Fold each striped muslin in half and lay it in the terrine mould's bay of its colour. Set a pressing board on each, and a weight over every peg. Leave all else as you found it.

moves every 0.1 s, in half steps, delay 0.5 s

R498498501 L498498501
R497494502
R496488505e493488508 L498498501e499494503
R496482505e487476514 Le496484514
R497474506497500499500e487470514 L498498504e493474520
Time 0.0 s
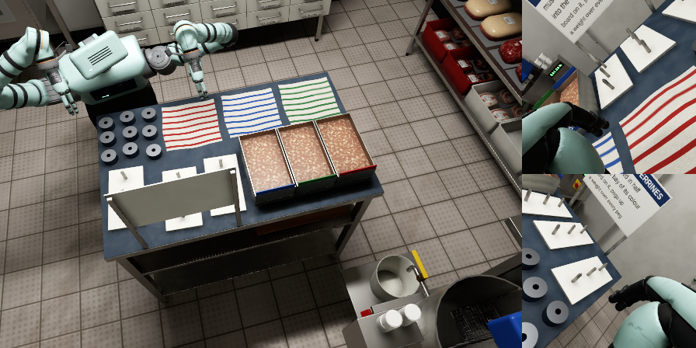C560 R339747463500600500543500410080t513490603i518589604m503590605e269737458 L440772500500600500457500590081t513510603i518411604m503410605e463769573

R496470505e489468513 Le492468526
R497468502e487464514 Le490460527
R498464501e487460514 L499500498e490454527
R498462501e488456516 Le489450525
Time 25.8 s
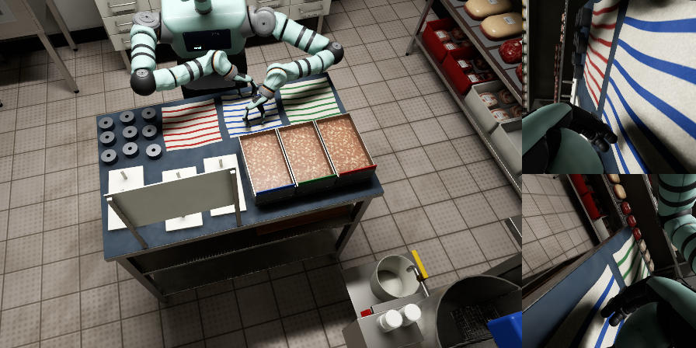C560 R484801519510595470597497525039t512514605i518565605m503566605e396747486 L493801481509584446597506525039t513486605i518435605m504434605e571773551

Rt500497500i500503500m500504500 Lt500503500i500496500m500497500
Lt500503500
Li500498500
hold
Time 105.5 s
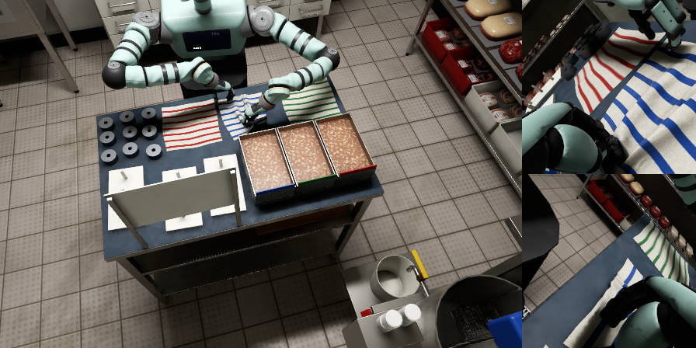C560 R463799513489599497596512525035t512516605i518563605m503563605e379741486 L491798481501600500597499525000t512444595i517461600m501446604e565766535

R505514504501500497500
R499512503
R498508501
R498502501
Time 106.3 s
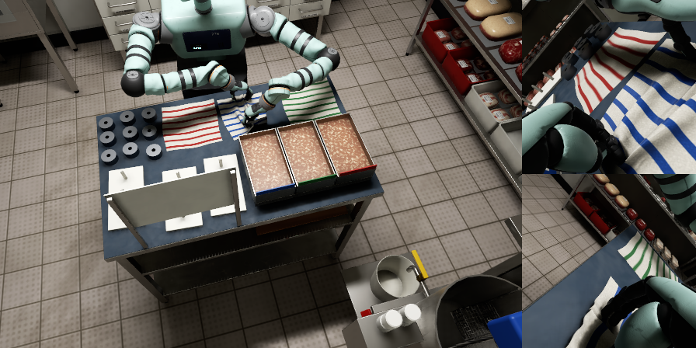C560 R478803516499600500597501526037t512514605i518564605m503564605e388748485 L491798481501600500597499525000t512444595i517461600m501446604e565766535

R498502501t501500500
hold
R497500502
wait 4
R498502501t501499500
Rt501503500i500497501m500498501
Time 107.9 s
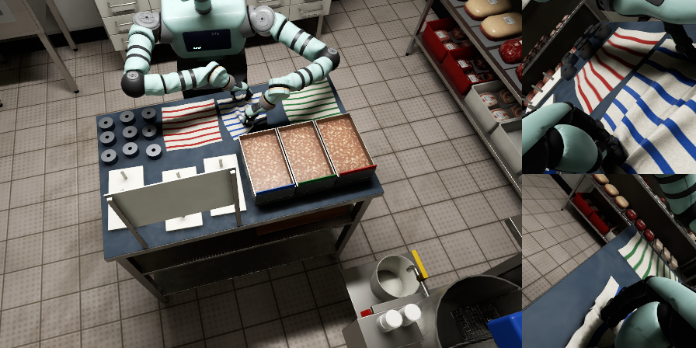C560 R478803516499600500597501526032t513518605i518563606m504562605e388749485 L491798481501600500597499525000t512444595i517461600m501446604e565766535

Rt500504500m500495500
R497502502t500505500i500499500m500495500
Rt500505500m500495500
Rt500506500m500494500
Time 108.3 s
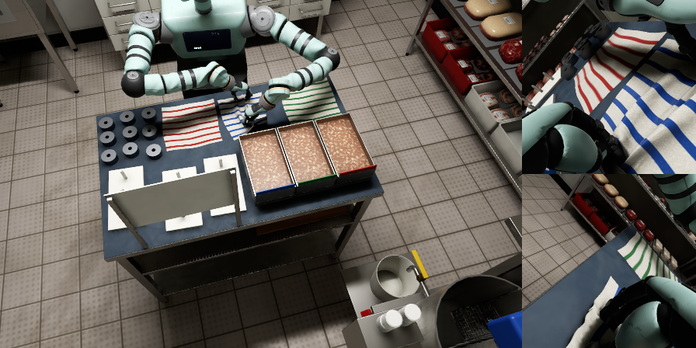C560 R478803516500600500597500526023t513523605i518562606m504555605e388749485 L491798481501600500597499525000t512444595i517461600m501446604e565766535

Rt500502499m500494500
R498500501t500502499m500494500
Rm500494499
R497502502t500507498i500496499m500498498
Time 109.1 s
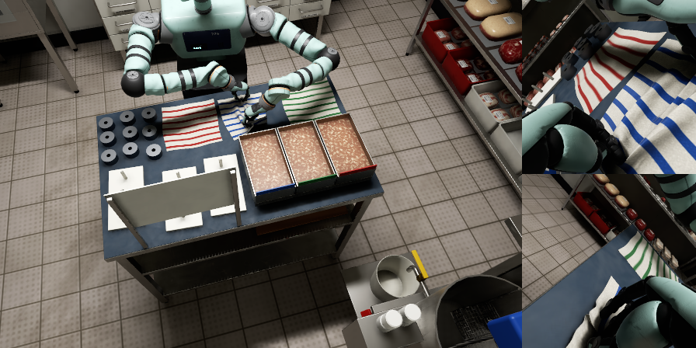C560 R478803515499600500597501526013t513527605i518562606m503544606e388749485 L491798481501600500597499525000t512444595i517461600m501446604e565766535

R498500501
Ri500495499m501495498
Rt500508497
hold
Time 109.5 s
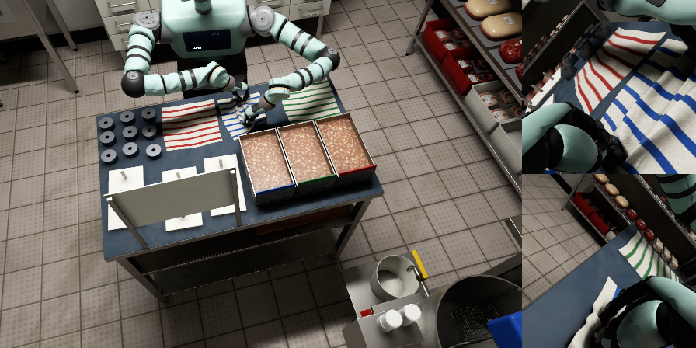C560 R478804515499600500597501526000t514540601i517553604m503542604e388749485 L491798481501600500597499525000t512444595i517461600m501446604e565766535

Ri500494498
Rt500509496m500495498
hold
R498496501m500494498
R498494504
R498492504
R497488502
R498486501i499493498
R499486503
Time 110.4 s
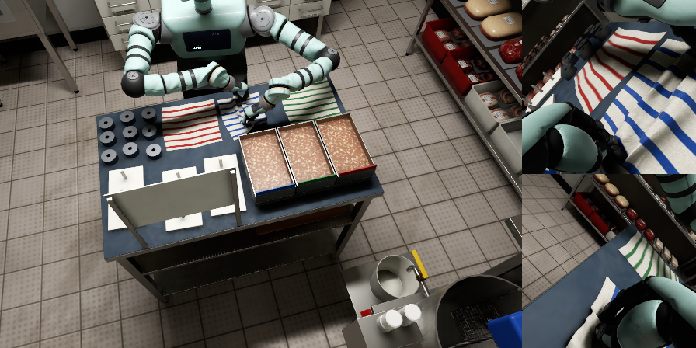C560 R478803515499600500597501526000t515541601i518552604m504542604e388749485 L491798481501600500597499525000t512444595i517461600m501446604e565766535

R498486504
R497486502
R498488501
R498492501
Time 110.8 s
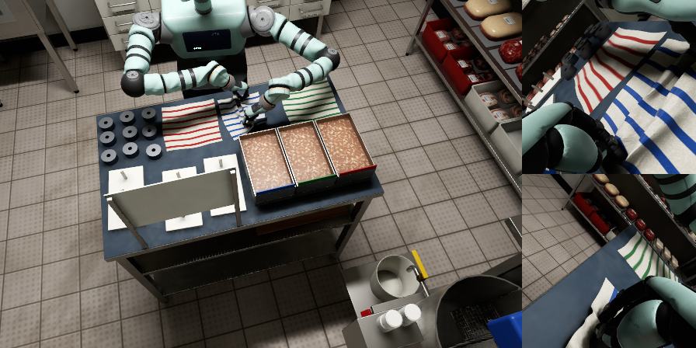C560 R478802515499600500597501526000t515541601i518552604m504541605e388748485 L491798481501600500597499525000t512444595i517461600m501446604e565766535

hold
hold
R498496501 L498496501
R499494503 L499494503
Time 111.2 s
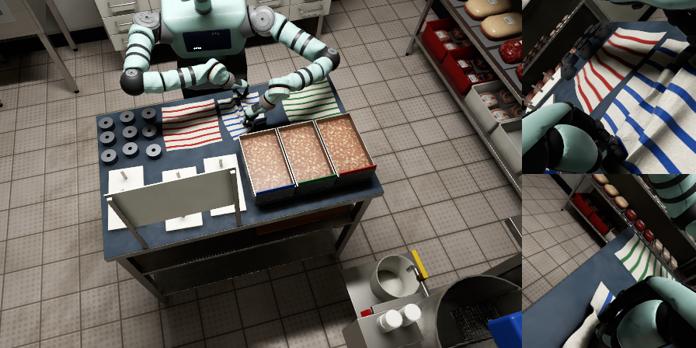C560 R478799516499600500597501526000t515541601i517552604m504541605e388746485 L491798481501600500597499525000t512444595i517461600m501446604e565766535

R498488504 L499490503
R498484504 L499486503
R498480501501502497500 L500480500
R498474501 L500476500
R498468501 L498474501
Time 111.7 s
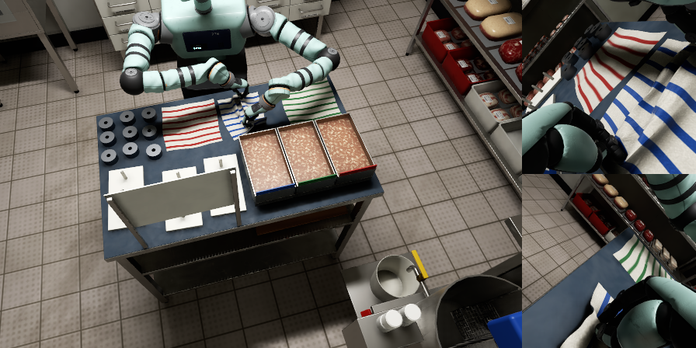C560 R478799515499600500597501526000t515541601i517552604m504541605e388745485 L491798481501600500597499525000t512444595i517461600m501446604e565766535

R501466502 L498470501
R501464502 L500468500
R500462500 L500468500
R500462500 L500466500
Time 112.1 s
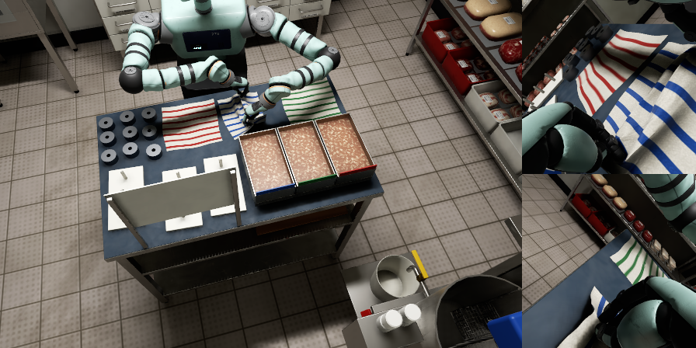C560 R478795515500600500597500525000t515541601i517552604m504541605e387743485 L492795480501600500597499525000t512444595i517461600m501446604e565764534

R498462501 L498466501
R498462501 L497466499
R500464500 L499466498
R500464500 L500468500
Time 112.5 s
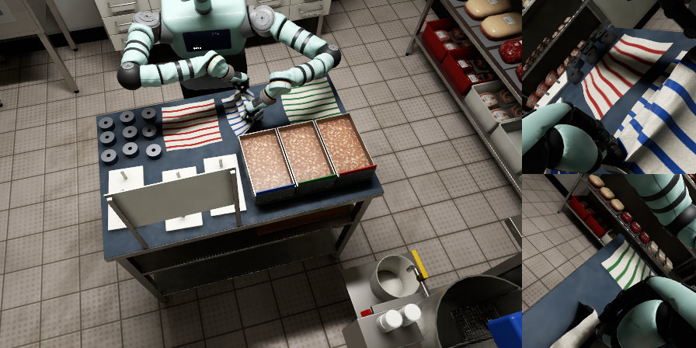C560 R479788515500600500597500525000t515541601i517552604m504541605e387738486 L492789480501600500597499525000t512444595i517461600m501446604e565761533

R500462500 L498468501
R498462501 L498466501
R498464501 L500466500
R500466500 L497470499
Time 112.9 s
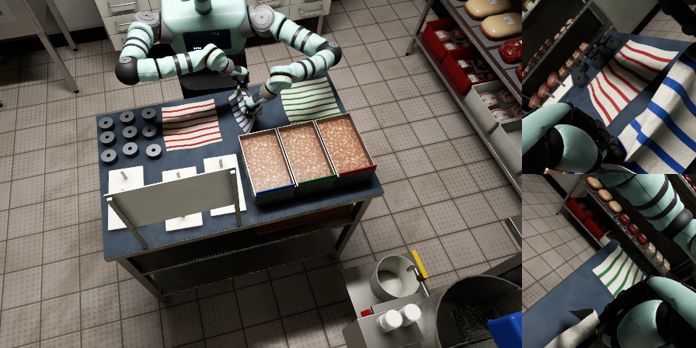C560 R479780515500600500597500525000t515541601i517552604m504541605e387733487 L492782480501600500597499525000t512444595i517461600m501446604e564757532

R500470500 L498474501
R498478501 L498482501
R499486503 L498488501
hold
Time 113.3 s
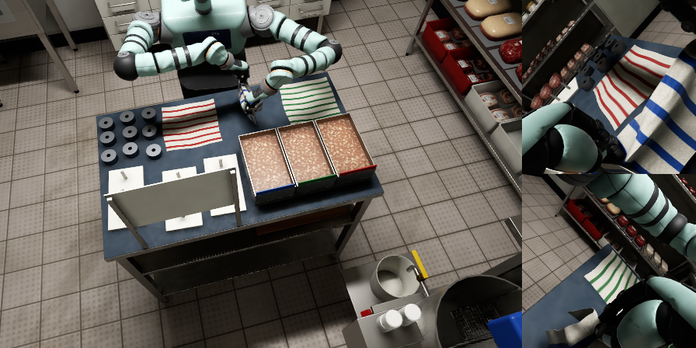C560 R479772514500600500597500525000t515541601i517552604m504541605e387729488 L492775479501600500597499525000t512444595i517461600m501446604e564753532

L498496501
hold
hold
hold
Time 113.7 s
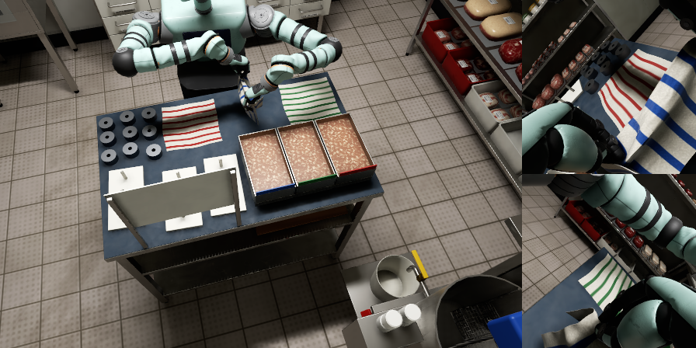C560 R480767514500600500597500525000t515541601i517552604m504541605e387726489 L492771479501600500597499525000t512444595i517461600m501446604e563751531

hold
hold
hold
hold
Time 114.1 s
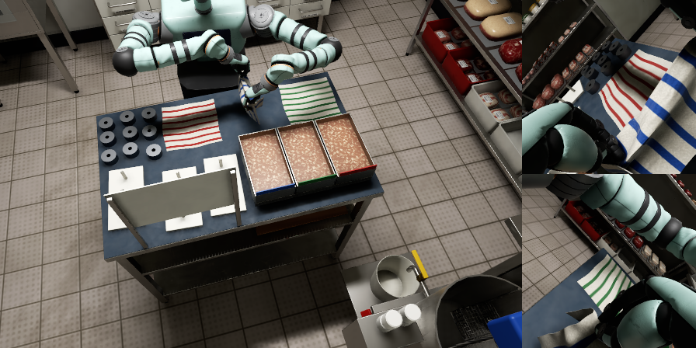C560 R480767514500600500597500525000t515541601i517552604m504541605e387726489 L493771479501600500597499525000t512444595i517461600m501446604e563751531

hold
R498494501 L498494501
R499490498 L498490501498500501500
R499484498497500499500 L500486500
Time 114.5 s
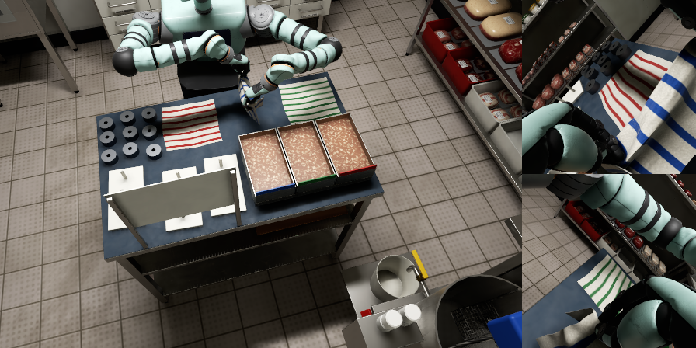C560 R480767514500600500597500525000t515541601i517552604m504541605e387726489 L492771479501600500597499525000t512444595i517461600m501446604e563751531

R501478497496500498500 L501482497497500499500
R503472494496498498500 L503474494495500499500
R504468491495498499500 L505470493495500499500
R505466485495500499500t500510496 L505470488495500499500
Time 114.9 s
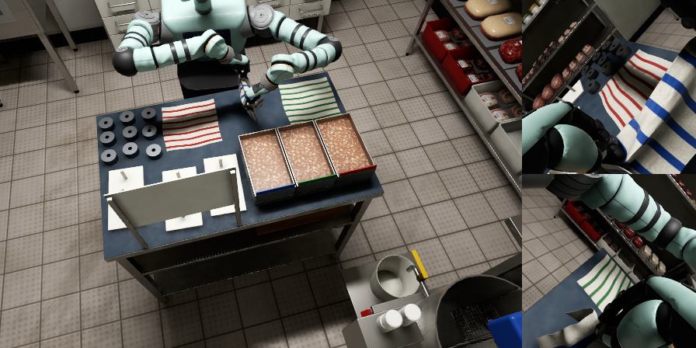C560 R480766514500600500597500525000t515541601i517552604m504541605e387726489 L493770479500600500597500525000t512444595i517461600m501446604e563751531

R508468482492500498500 L506472483493500500500
R511474475492500498500m500495497 L509476476492500498500
R513478470492500498500m500494497 L512480472491500496500
R516484463491500496500 L514486464489500497500
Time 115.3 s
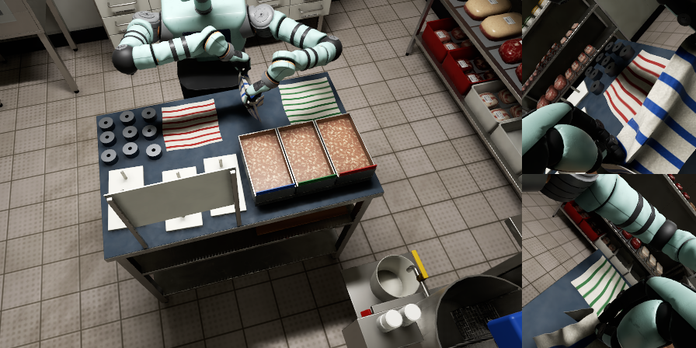C560 R481762512501600497597500526000t515541601i517552604m504541605e387725490 L494766477501600497597500525000t512444595i517461600m501446604e563749531

R518490460489500497500i500492497 L515492459489498497500
R519496457489500497500t500510495 L516496456489498497500
R521498456489500497500 L517496453489500497500
R520498454489500497500 L517496453486500496500
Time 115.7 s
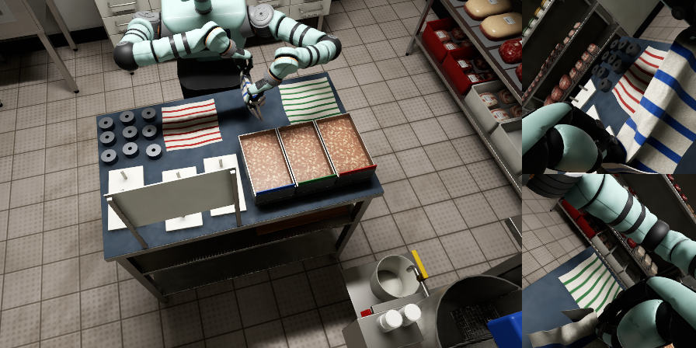C560 R483756507502600492597500526000t515541602i517552604m504541605e389722491 L496761472502600492597500525000t512444595i517461600m501446604e562747529

R520496454488502495500 L517498453486500496500
R521496453488502495500 L517498453488500495500
R521498453489500497500 L517496453488500495500
R520498454489500497500 L519496452486500496500
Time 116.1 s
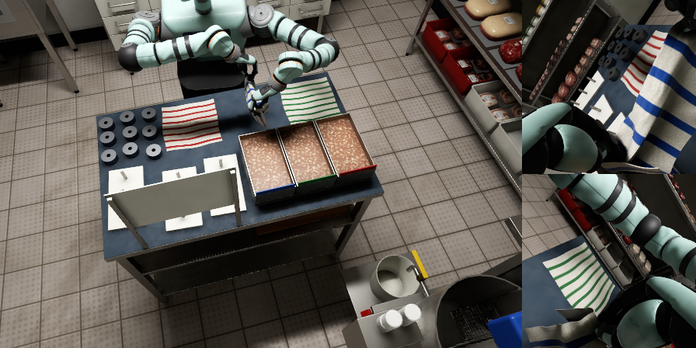C560 R489755495504599484597500526000t515541602i518552604m505540605e393724490 L501760461504599483597501525000t512444595i517461600m501446604e559748525

R520498454486500496500 L519498452486500496500
R521498456486500496500 L517498453486498496500
R521496456488500495500 L517498453486498496500
R520496454488500495500e530506504 L517498453489500497500
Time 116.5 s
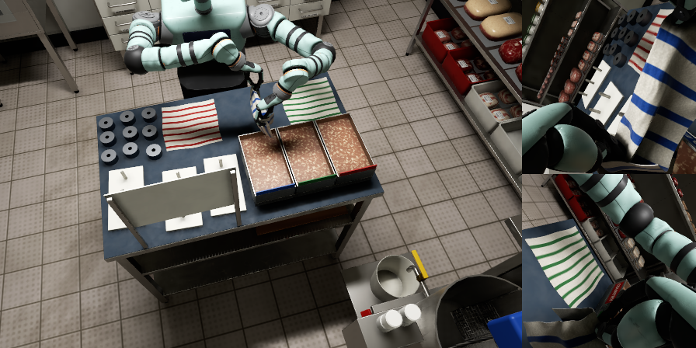C560 R494755485506597477597500526000t515541602i518552604m505540605e397725490 L505760451506597476597500525000t512444595i517461600m501446604e556749522

R520498454489500497500 L516496452489500497500
R520496454489500497500 L517496453486500496500
R520496454488502495500 L517498453486500496500
R520498459488500495500 L516498456488498495500
